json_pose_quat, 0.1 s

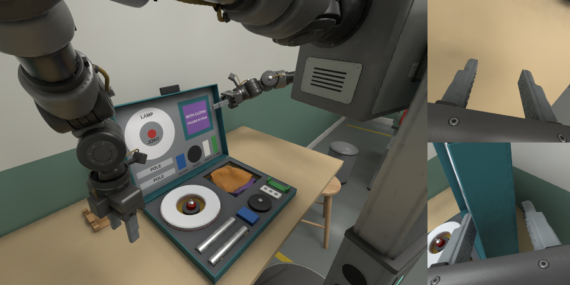R 559 158 257, 6 96 -26, 98 -11 -15, 54. L 145 592 164, 0 0 -100, -88 -47 0, 50. Base. Camera -225 582 546, 77 -43 -47, -48 -88 2
{"right": {"position": [0.559, 0.158, 0.257], "rotation": [0.449, -0.622, -0.495, -0.408], "gripper": 0.054}, "left": {"position": [0.145, 0.592, 0.164], "rotation": [0.001, 0.859, -0.513, 0.000], "gripper": 0.050}, "base": [0.000, 0.000, 0.000]}

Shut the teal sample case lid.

{"right": {"position": [0.539, 0.152, 0.263], "rotation": [0.433, -0.596, -0.522, -0.429], "gripper": 0.050}, "base": [0.000, 0.000, 0.001]}
